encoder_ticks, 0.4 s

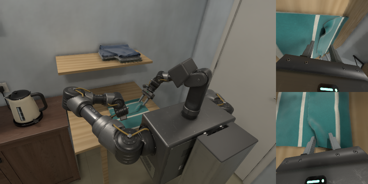R joints 91 25 -108 66 -47 38 -140, 631 -127 847, -9 62 -78, 98 20 5, 44. L joints 95 27 -108 128 -58 -47 84, 528 95 883, 63 -31 -71, 75 0 66, 50. Torso joints 660. Base. Camera -255 422 1623, 73 -41 -54, -45 -89 7
3079,2331,817,2801,1509,2478,460,44,3133,2357,823,3505,1393,1509,3004,50,660,0,0,2048

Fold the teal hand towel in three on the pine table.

3068,2327,814,2792,1517,2475,455,44,3046,2402,831,3509,1505,1349,2820,50,660,0,0,2048
